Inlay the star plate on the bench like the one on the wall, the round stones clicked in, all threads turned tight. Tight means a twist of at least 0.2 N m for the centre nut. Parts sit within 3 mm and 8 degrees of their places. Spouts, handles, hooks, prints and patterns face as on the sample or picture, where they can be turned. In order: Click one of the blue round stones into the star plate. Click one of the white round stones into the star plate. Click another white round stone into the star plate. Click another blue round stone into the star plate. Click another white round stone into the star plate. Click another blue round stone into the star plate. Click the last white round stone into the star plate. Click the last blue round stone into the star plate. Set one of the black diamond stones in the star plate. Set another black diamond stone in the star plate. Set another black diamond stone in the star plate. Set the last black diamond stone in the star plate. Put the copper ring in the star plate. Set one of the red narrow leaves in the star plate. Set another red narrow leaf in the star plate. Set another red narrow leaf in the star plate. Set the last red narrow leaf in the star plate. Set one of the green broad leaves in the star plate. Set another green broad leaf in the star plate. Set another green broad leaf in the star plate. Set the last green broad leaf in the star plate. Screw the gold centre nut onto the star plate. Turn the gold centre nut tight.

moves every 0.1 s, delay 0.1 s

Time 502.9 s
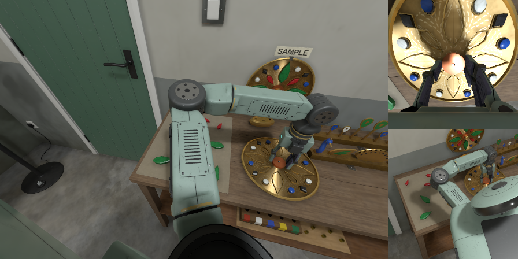C544 R582623333500600500593500463050e492556333

R500504500
R500503500
hold
R500501500500499500500
hold
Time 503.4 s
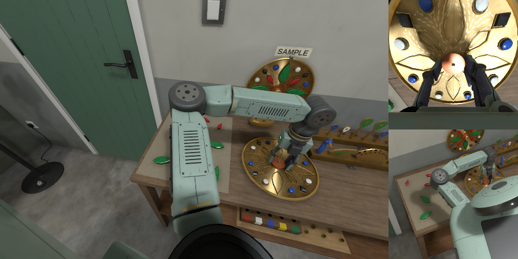C544 R582624333500600500593500463050e492557333

hold
R500500500
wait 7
R500499500500500500510
R500500500500500500506
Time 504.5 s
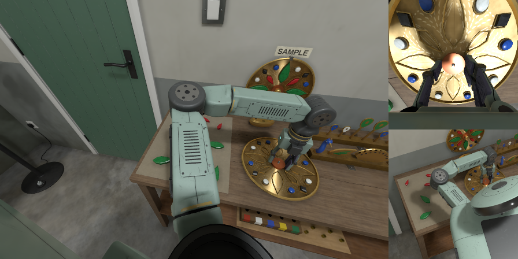C544 R582624333500600500593500463050e492557333

hold
hold
hold
R500499500
R500498500
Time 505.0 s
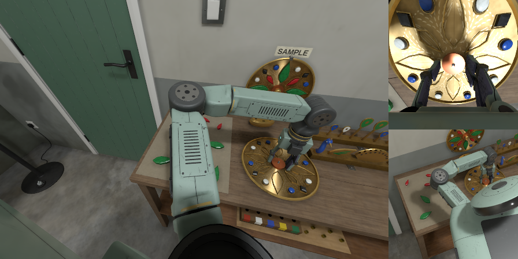C544 R582624333500600500593500463056e492557333

R500495500
R500492500
R497490503
R493490507500501500474
